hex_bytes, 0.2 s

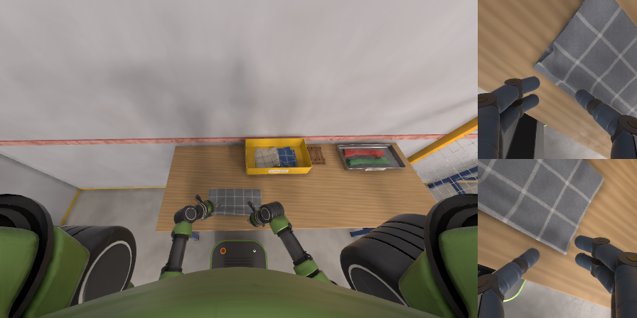R 103 900 209, 10 92 38, 79 -30 53, 41, tips 0 -30 146, 12 28 147, -12 28 147. L -154 901 221, 4 99 15, 82 -11 56, 41, tips 0 30 146, 12 -29 147, -12 -29 147. Base. Head 0 58. Camera 978, 0 85 53, 100 0 0

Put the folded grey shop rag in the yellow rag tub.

8447CE7E581878F959A688007E78018008008008008008008508948028277AA8F0A588008008008008008008007EA801800800800800800
